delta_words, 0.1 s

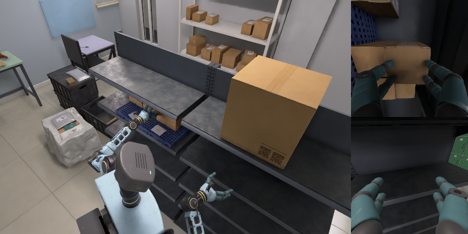R 247 1003 628, 77 22 60, 60 4 -80, 104, tips 18 -60 131, 19 60 132, -19 60 132, -19 -60 131. L -139 971 1204, 64 -1 77, -1 -100 -1, 60, tips 19 38 131, 19 -38 132, -19 -38 131, -19 38 131. Base. Camera 1161, 1 65 76, 100 -1 0

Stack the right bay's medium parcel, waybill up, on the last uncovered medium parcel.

R away 1 open 1m500500500r500500500 L right 16 away 20 tipaway 0 open 2t500500500i500499500m500499500r500501500 B500500500
